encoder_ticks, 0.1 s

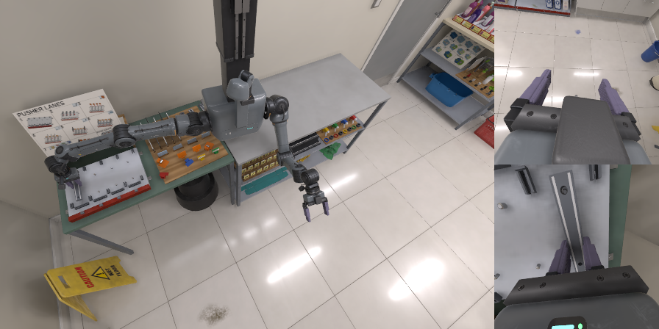R joints -2 100 -97 26 26 64 -75, 57 -963 903, 2 -14 -99, 15 -98 14, 27. L joints 33 2 -9 105 20 -87 -11, 674 219 998, 78 0 -62, 0 -100 0, 94. Torso joints 307. Base. Camera 852 -268 2075, -46 20 -87, 33 94 4
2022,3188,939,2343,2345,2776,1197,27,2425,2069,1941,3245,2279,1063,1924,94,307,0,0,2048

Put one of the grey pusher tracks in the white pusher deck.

2024,3173,936,2335,2338,2769,1191,0,2425,2069,1941,3245,2279,1064,1925,94,307,0,0,2048
